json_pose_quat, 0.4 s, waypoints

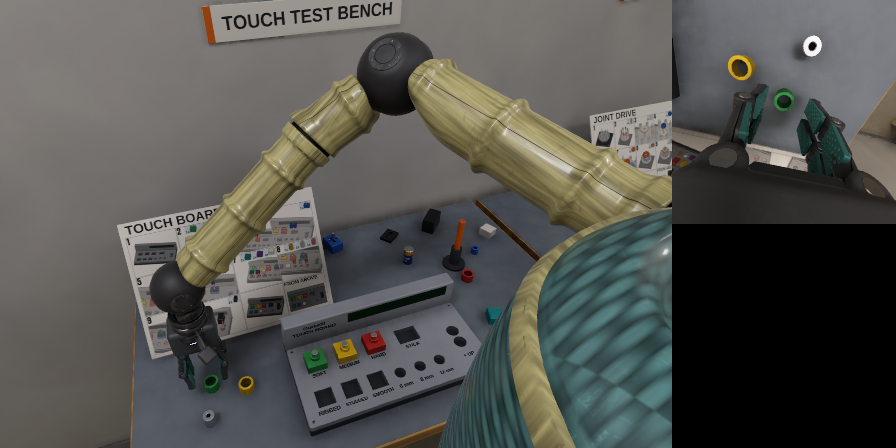R 611 267 61, 0 0 -100, 17 99 0, 50. Base. Camera 48 269 799, 70 -37 -61, -48 -88 -1
{"arm": {"position": [0.611, 0.267, 0.061], "rotation": [0.001, 0.083, 0.997, -0.002], "gripper": 0.050}, "base": [0.000, 0.000, 0.000]}

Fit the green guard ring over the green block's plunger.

{"arm": {"position": [0.609, 0.267, 0.038], "rotation": [0.001, 0.083, 0.997, -0.001], "gripper": 0.045}}
